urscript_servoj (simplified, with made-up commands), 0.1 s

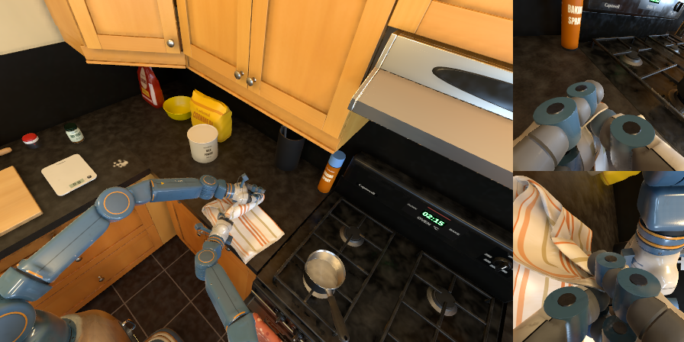R joints 27 81 56 102 6 -42 -67, 627 81 1036, 81 49 -32, 44 -13 89, 0, tips 0 4 110, 24 0 115, -22 -8 110. L joints 17 76 32 49 -144 -19 -174, 793 62 1050, 72 -60 -35, -53 -80 28, 0, tips 0 -1 113, 22 -5 118, -22 -4 117. Torso joints 274. Camera 296 -293 1870, 53 41 -74, 67 -74 8
right: servoj([0.4652, 1.4191, 0.9735, 1.7887, 0.1131, -0.7365, -1.1705])
right: rq_move(255)
right: set_thumb([0.000, 0.004, 0.110])
right: set_index([0.024, 0.000, 0.115])
right: set_middle([-0.022, -0.008, 0.110])
left: servoj([0.2890, 1.3301, 0.5578, 0.8636, -2.5088, -0.3283, -3.0290])
left: rq_move(255)
left: set_thumb([0.000, -0.001, 0.113])
left: set_index([0.022, -0.005, 0.118])
left: set_middle([-0.022, -0.004, 0.117])
set_torso([0.274])

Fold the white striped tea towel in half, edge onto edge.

right: servoj([0.5143, 1.4560, 0.9812, 1.7969, 0.1151, -0.7415, -1.1342])
right: set_thumb([0.000, 0.013, 0.102])
right: set_index([0.015, -0.010, 0.107])
right: set_middle([-0.016, -0.011, 0.108])
left: servoj([0.2954, 1.3898, 0.6247, 0.8533, -2.5782, -0.2845, -3.0313])
left: set_thumb([0.000, -0.013, 0.103])
left: set_index([0.015, 0.006, 0.111])
left: set_middle([-0.016, 0.005, 0.110])
set_torso([0.275])
